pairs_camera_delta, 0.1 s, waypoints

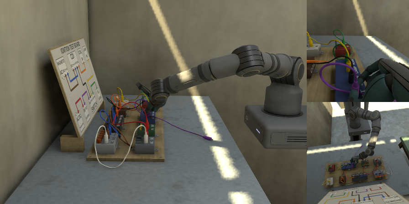R -21 45 1416, -52 64 56, 58 -21 78, 3, tips 15 27 91, 16 48 92, 6 37 53. Base. Camera 470, 1 -97 -26

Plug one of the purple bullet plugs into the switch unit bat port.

position x=+0 y=+4 z=+1 rotation rx=+0.1 ry=-0.1 rz=+0.1 grip=-3 thumb thumb_x=+2 thumb_y=+20 thumb_z=-12 index index_x=+4 index_y=-19 index_z=-15 middle middle_x=+0 middle_y=+0 middle_z=+0 | base forward=+0 left=+1 turn_left=+0.0
